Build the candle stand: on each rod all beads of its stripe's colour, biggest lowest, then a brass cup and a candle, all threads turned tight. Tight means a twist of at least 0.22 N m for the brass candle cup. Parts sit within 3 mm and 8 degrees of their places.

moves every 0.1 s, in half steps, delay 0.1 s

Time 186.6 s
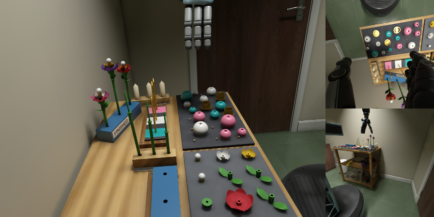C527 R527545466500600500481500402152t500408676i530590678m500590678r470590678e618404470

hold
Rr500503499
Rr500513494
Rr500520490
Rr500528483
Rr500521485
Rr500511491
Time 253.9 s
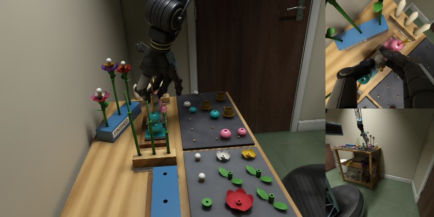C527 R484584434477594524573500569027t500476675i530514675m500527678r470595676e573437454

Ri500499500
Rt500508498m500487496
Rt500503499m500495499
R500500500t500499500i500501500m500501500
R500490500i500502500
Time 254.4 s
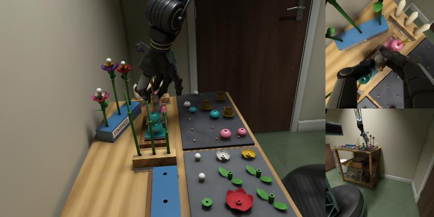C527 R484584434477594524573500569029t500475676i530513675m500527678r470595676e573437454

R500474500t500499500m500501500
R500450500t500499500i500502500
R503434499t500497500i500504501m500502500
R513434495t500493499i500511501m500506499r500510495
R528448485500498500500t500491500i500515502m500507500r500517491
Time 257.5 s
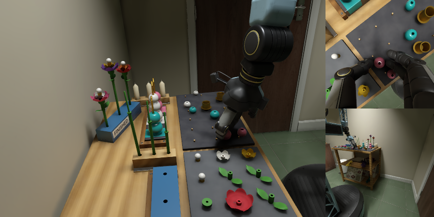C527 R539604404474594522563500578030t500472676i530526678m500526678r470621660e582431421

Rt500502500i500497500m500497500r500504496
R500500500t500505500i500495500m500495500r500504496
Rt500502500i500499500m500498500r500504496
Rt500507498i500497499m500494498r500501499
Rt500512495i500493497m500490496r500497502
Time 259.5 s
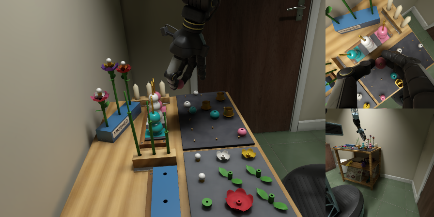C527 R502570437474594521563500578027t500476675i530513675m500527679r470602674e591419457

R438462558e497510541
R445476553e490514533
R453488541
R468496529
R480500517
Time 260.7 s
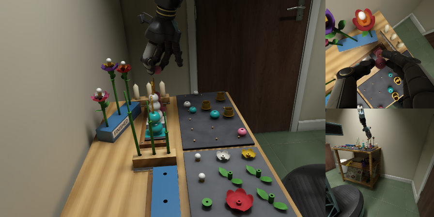C527 R488564451474594521563500578027t500476675i530513675m500527679r470602674e588423466

R496500504
R488504510
R481508515
R481512515
R486514511
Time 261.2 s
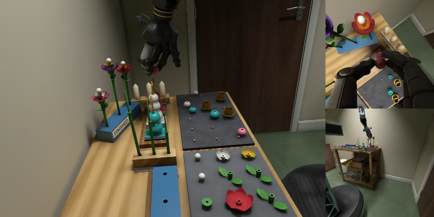C527 R484566453474594521563500578027t500476675i530513675m500527679r470603674e586426468

R492516507
R496520503
R498524499
R501538498
R501550498
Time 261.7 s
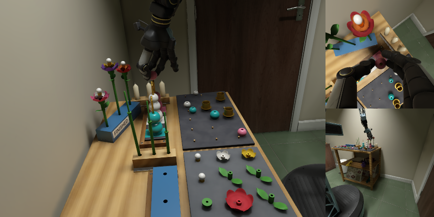C527 R483572454474594521563500578027t500476675i530513675m500527679r470603674e582429468

R500558500
R500554500
R500536500
R500518500
R500506500t500509498m500481494
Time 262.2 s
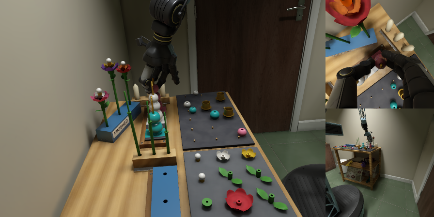C527 R483583454474594521563500578027t500476675i530513675m500527679r470603674e577435466

hold
hold
Rt500505498m500490497r500503498
R500498500500502500500t500500499m500500501r500501500
R500488500i500501500m500501500
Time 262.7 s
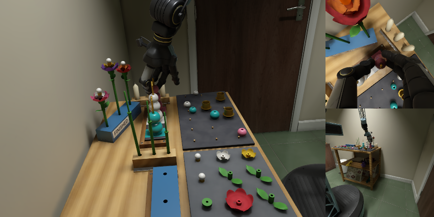C527 R483583454474594522563500577028t500475675i530513675m500528679r470602674e577435466

R500472500500500500500t500499500
R502446501t500499500i500502500m500500499r500501500e525472503
R504430500t500498500i500503500m500500499e536462504
R517436493500498500500t500494500i500508501m500504499r500505497e538460499
R533456487t500490500i500515502m500507499r500512492
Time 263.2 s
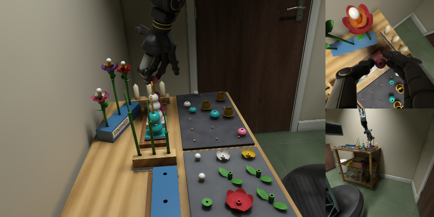C527 R485571453473594522563500578033t500473675i530517675m500530678r470604673e584427467

R554488482502498501500i500515503m500506500r500511492
R572518476503498504500i500511502m500502500r500514489
R584542470i500506501m500499500
R588548467503498504500r500509493
R590552467i500502500
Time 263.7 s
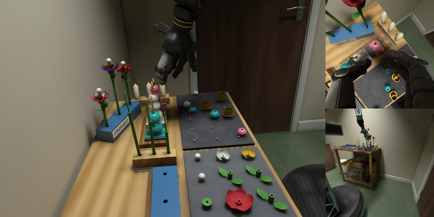C527 R503575447470593523562500579046t500464675i530532678m500534678r470617664e590420457

R592552467504498502500r500505496
R592552467504498502500r500505495
R589552468504498502500r500504496
R587550469r500504496
R579548475504500502500r500503497
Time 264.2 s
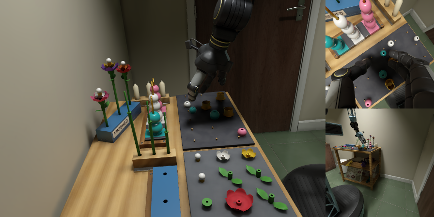C527 R527589439468591524560500580046t500464675i530533678m500534678r470620661e591419441

R561540481
R540532486502500501500
R521520493r500503497
R508512497r500503497
Rr500503497
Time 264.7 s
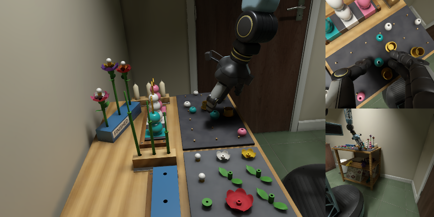C527 R536596436466591526560500580046t500464675i530533678m500534678r470618663e587422437

Rr500503497
hold
Rr500505496
hold
Rr500505496
Rr500505496
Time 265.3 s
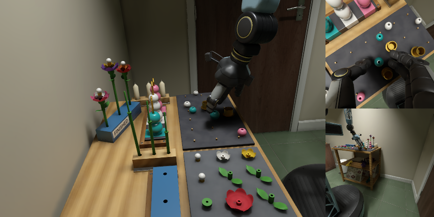C527 R536596436467591525560500580046t500464675i530533678m500534678r470620661e587423437

Rr500504496
R500504500t500501500i500499500m500498500
R500520500t500504500i500495500m500495500r500503497
R498536499t500508500i500492500m500492500
R498542499t500510500i500490500m500490500
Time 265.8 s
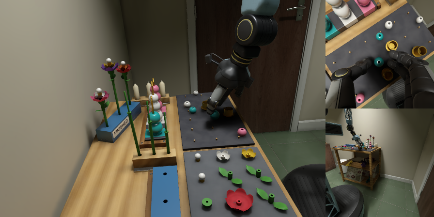C527 R536600436467591525560500580038t500468675i530529678m500530678r470621661e584426437

R498536499t500501500i500499500m500499500
R500520500t500505499i500496499m500495499r500502498
Rt500499501i500498500m500499500r500504496
R502502501t500501500i500499500
Rt500505499i500497500m500495499r500502498
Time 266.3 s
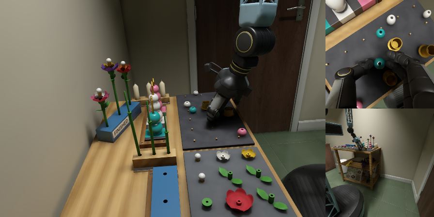C527 R536605436467591525560500580030t500471676i530523678m500525678r470620661e580430438

Rt500511497i500493498m500491498r500498501
R500498500t500512496i500492497m500490497r500495504
R500494500t500513496i500492497m500488496r500494504
R498488499i500495499m500487496r500496503
R489474495m500486496r500498502
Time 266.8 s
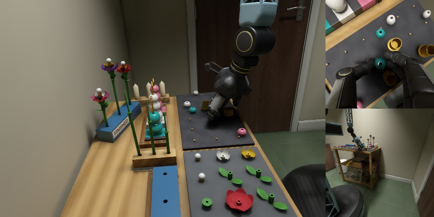C527 R536604435467591525560500580027t500476675i530514675m500526678r470609670e580429437

R478460487t500510497m500485495
R460444478i500499500m500484495r500499500
R445436471t500510497r500498501
R435430465r500496502
R428428465r500494503
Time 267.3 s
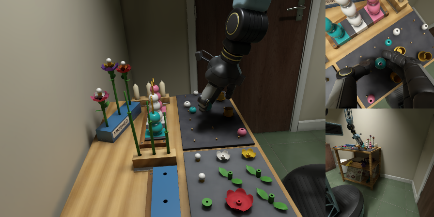C527 R525590429467591525560500580027t500476675i530513675m500526679r470606671e589421434

R425428463
R426428461r500494503
R428430460499498502500r500494503
R427432462
R428442465
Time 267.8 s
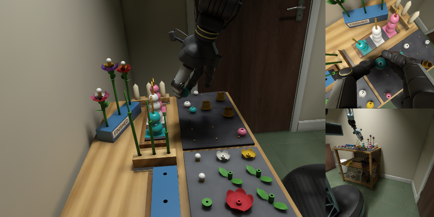C527 R506571419466591525559500580027t500476675i530513675m500526679r470598675e592419440

R431454464m500483495r500497501
R438472467
R447486472
R462496481
R477500488
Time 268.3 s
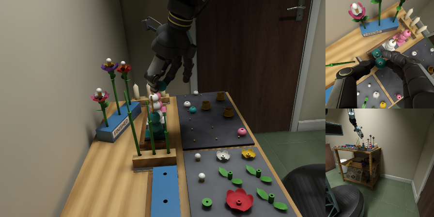C527 R491564411467591525559500580027t500476675i530513675m500526679r470594676e586423440

hold
R498500499
hold
hold
R500500500
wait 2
R496500504
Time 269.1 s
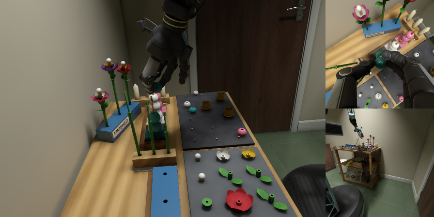C527 R489564410466591525559500580027t500476675i530513675m500526679r470594676e585424440

R488504510
R480508517
R478512518
R482514513
R490516506
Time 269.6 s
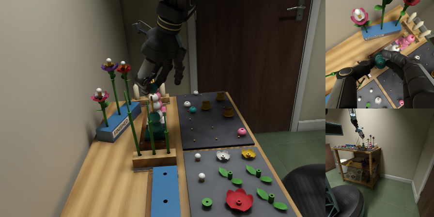C527 R485567413466591525559500580027t500476675i530513675m500526679r470594676e582427441

R496518503
R499522502
R500536500
R500552500
R501560498
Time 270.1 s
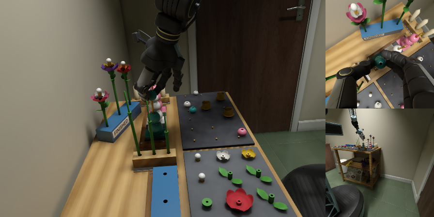C527 R484575414466591525559500580027t500476675i530513675m500526679r470594676e578431440

R501554498
R501536498
R501520498
hold
hold
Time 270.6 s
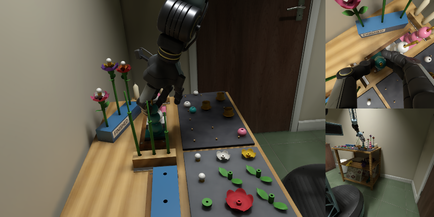C527 R484584414466591525559500580027t500476675i530513675m500526679r470594676e575436438

hold
Rt500505499m500491498
R501500498500502500500t500499500m500499500
R501492498i500501500m500501500
R500480500500500500500
R500460500t500499500i500502500m500500499e519478507
R500444500i500502500m500501500e524470510
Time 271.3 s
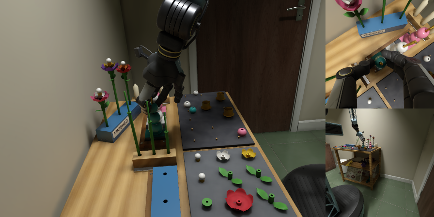C527 R484580414466591525560500580030t500474675i530514675m500528679r470594676e576434438

R500438500t500495500i500506501m500505500r500502499e527468513
R499442502t500491500i500515502m500507500r500515492e526472515
R499456502i500516502m500505499r500520489e521480512
R500470500i500513502m500502499r500520488e513486506
R500486500r500515489e505492503
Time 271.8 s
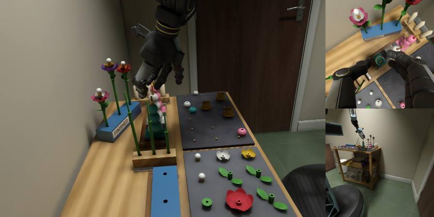C527 R484567414466591525560500580044t500466675i530530677m500534678r470613666e582427441

Rt500498501m500499500r500510492e502498501
Rr500507494
Ri500501500
Ri500502501m500501500
Rt500492503i500515503m500508503
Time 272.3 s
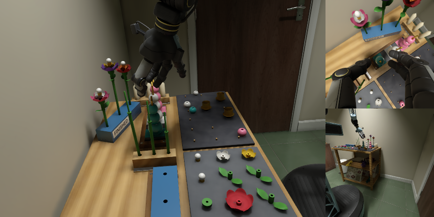C527 R484566414466591525560500580045t500464676i530533678m500533678r470624658e582427441

Rt500475506i500543503m500527505r500501499
Rt500455503i500564494m500539503
Rt500452497i500571479m500546497
Rt500467495i500550477m500533495
hold
